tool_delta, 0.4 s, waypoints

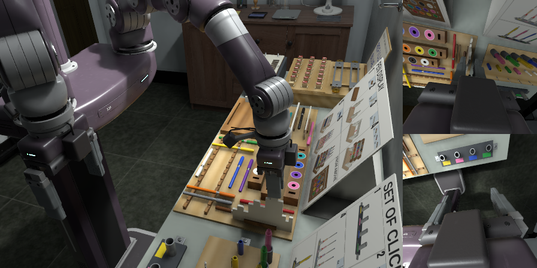R -234 365 400, 0 100 0, -35 0 -94, 94. L 125 519 535, 8 100 -4, -37 0 -93, 20. Base. Camera 1459, -4 56 83, 100 8 0

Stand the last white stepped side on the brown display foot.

R500500500500500500500 L498498536500499500500 B500500500
